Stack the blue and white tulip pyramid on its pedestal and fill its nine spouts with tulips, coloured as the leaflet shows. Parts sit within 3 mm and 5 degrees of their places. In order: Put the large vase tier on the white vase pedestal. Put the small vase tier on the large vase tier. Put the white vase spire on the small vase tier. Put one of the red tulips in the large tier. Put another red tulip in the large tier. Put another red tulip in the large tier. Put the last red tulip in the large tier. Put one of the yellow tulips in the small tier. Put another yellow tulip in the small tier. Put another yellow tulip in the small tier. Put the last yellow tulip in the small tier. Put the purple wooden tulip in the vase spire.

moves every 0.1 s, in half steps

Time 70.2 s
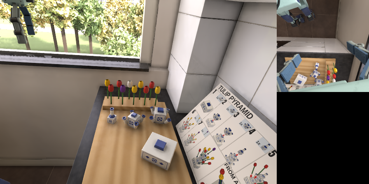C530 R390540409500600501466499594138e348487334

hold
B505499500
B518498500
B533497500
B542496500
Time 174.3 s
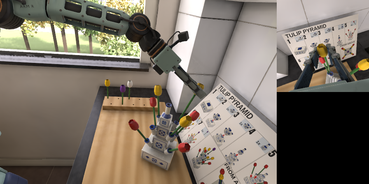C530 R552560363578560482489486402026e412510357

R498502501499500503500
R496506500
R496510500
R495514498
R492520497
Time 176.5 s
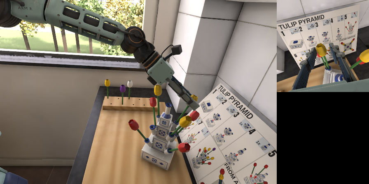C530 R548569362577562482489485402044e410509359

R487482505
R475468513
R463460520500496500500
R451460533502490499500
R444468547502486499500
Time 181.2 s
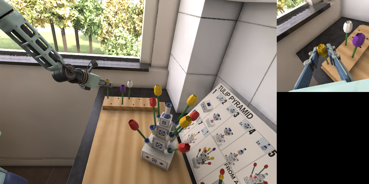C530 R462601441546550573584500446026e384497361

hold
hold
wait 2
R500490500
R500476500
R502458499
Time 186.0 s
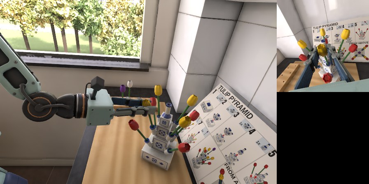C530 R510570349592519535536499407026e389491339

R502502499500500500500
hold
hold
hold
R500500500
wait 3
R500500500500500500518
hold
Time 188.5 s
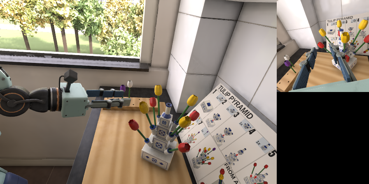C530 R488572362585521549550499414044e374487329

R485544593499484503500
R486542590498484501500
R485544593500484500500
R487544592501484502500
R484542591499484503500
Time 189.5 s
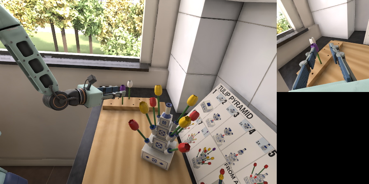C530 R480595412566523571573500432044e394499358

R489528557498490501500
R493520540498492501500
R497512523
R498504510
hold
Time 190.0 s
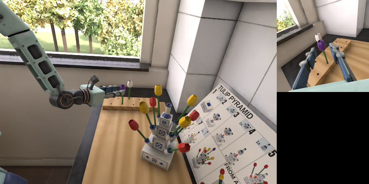C530 R478599420563524574576500435044e396503364

R500500500
hold
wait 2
R502502506500498500500
R508502514
R516504522
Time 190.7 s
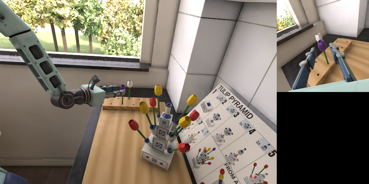C530 R479599421562524574577500436044e397504364

R520506526
R520508528
R519508525
R513506516
R508502510
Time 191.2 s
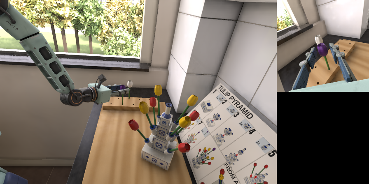C530 R484601428562524574577500436044e399507368

R504502505
hold
hold
R500498500500500500474
hold
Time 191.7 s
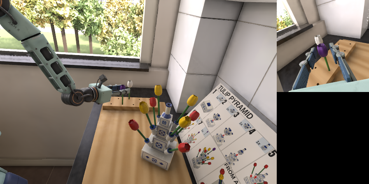C530 R485601428562524574577500436043e399508368

hold
hold
hold
hold
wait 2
R500490500
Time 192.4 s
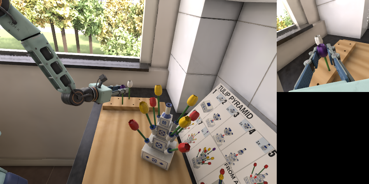C530 R485601428562524574577500436026e399508368

R499476498
R501456497
R502438495
R508432484500504500500
R515430468500508500500
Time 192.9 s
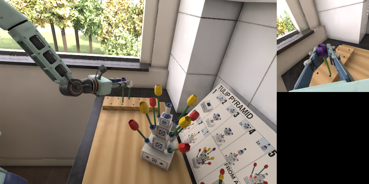C530 R486588427563524574576500435026e393500360

R524432449500514500500
R532436432500518500500
R537438424500520500500
R540438420500522500500
R540438418500522500500
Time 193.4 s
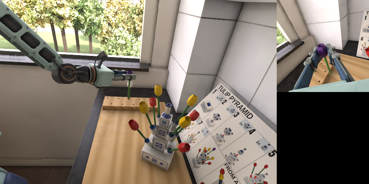C530 R494571409574524562564500423026e383491346

R541436418502522499500
R540438420502522499500
R540438420499522498500
R540438418499522498500
R542440419500522500500
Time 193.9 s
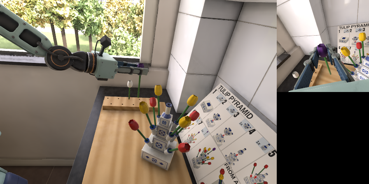C530 R505554387585524546548500412026e375488335

R546442418500522500500
R550448423500522500500
R556454422500522500500
R562460424500522500500
R561466433499520498500
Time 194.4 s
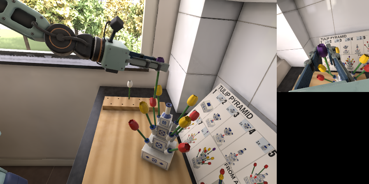C530 R519540365593525528529501404026e375487332

R555474445499518498500
R541482459499514498500
R526490474
R512494488502504499500
R503498497
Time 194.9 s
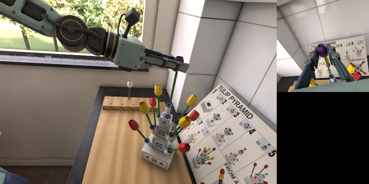C530 R529536355595524519519501402026e380489335

R499500503500500500500
hold
hold
hold
R499502498
R499504498498500501500
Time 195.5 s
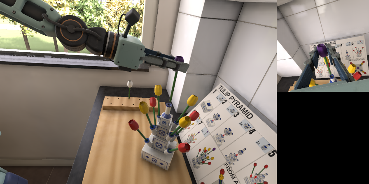C530 R528536355595524519519501402026e380489335

R497508499
R498510501497500503500
R500512500
R500510500
R500512500
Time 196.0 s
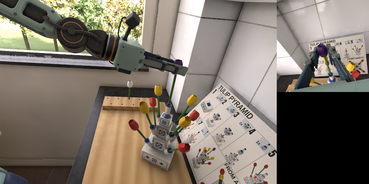C530 R528538355595526518519499402026e380489336

R500510500
R500510500
R500510500
R499512498
R499512498
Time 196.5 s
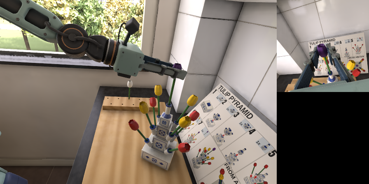C530 R528541355595526518519499402026e381489337

R500512500
R500512500
R500512500
R500512500
R500510500
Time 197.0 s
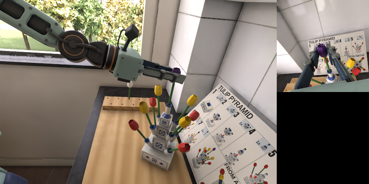C530 R528545355595526518519499402026e382490338

R500510500
R498510501
hold
R500502500
hold
hold
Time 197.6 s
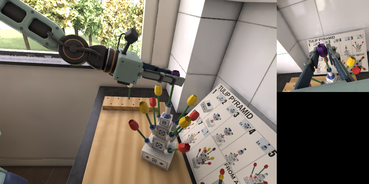C530 R528546355595526518519499402026e383490339

R500502500500500500518
hold
hold
hold
hold
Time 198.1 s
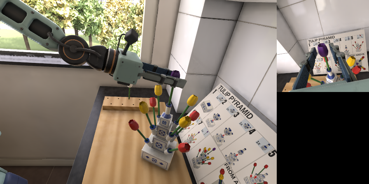C530 R528547355595526518519499402044e383490339

hold
hold
hold
R493494499
R486488497500500500503
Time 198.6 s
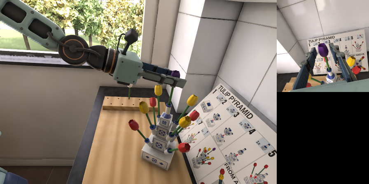C530 R528547355595526518519499402044e382490338

R472476494
R464466491500500500520
R463452494
R472440494500500500537
R482430499
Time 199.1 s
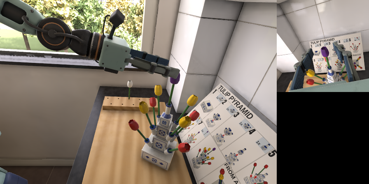C530 R519535353595526518519500402072e372487329

R493428499500500500528
R497444499
R500462500
R500482500
hold
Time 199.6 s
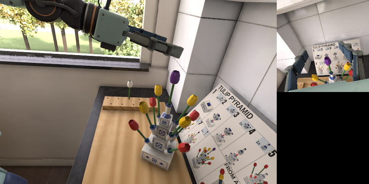C530 R518523353595526519519500402100e368486324

hold
hold
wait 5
R500498500
hold
hold
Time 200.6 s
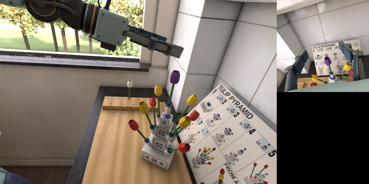C530 R518522353595526519519500402100e368486324

hold
hold
hold
hold
hold
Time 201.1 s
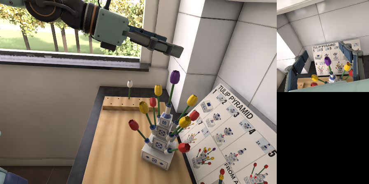C530 R518522353595526519519500402100e368486324

done
